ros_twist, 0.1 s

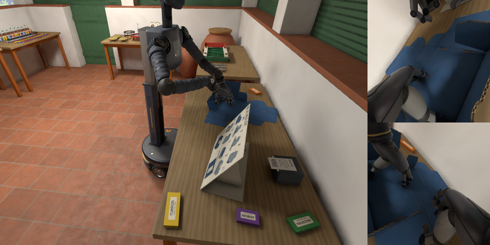R 510 -143 98, 9 6 -99, 82 56 10, 28, tips 16 17 107, 16 77 107, 7 43 74, -10 40 66, -21 39 59. L 499 29 16, 2 -1 -100, -84 55 -3, 96, tips 15 9 123, 21 -103 125, 4 -104 125, -12 -104 122, -28 -103 103. Base. Camera 665 -1380 780, -28 77 -57, 94 34 0

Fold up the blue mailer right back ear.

right_twist: {linear: {x: 0.173, y: -0.101, z: -0.072}, angular: {x: -0.04, y: 0.01, z: 0.54}}
right_gripper: {position: 0.028}
right_thumb: {thumb_x: 0.000, thumb_y: 0.000, thumb_z: 0.000}
right_index: {index_x: 0.000, index_y: 0.000, index_z: 0.000}
right_middle: {middle_x: 0.000, middle_y: 0.000, middle_z: 0.000}
right_ring: {ring_x: 0.000, ring_y: 0.000, ring_z: 0.000}
right_little: {little_x: 0.000, little_y: 0.000, little_z: 0.000}
left_twist: {linear: {x: 0.000, y: 0.000, z: 0.000}, angular: {x: 0.00, y: 0.00, z: 0.00}}
left_gripper: {position: 0.095}
left_thumb: {thumb_x: 0.000, thumb_y: 0.000, thumb_z: 0.000}
left_index: {index_x: 0.000, index_y: 0.000, index_z: 0.000}
left_middle: {middle_x: 0.000, middle_y: 0.000, middle_z: 0.000}
left_ring: {ring_x: 0.000, ring_y: 0.000, ring_z: 0.000}
left_little: {little_x: 0.000, little_y: 0.000, little_z: 0.000}
cmd_vel: {linear: {x: 0.000, y: 0.000}, angular: {z: 0.00}}
